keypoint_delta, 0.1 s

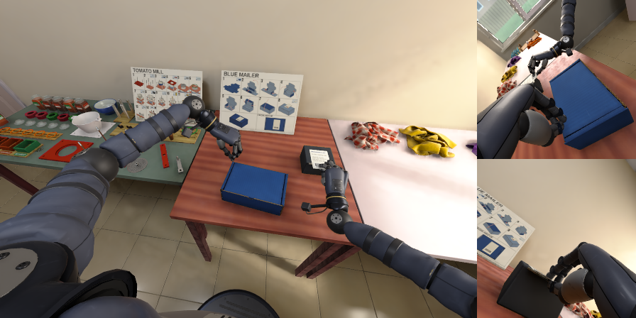R 339 536 456, 14 46 87, 8 -89 46, 0, tips 15 40 124, 24 52 126, 6 53 125, -10 40 62, -21 39 57. L -23 477 461, 14 99 -4, -95 14 27, 0, tips 14 -41 123, 23 -49 125, 6 -50 126, -10 -41 60, -21 -40 54. Base. Camera 616, 0 73 69, 100 0 0

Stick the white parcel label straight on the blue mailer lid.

R500502500500501500500501500t501514495i497490496m499492496r500500497l500501498 L500500500t499498500i500501500m500502499r500500500l500500500 B500500500
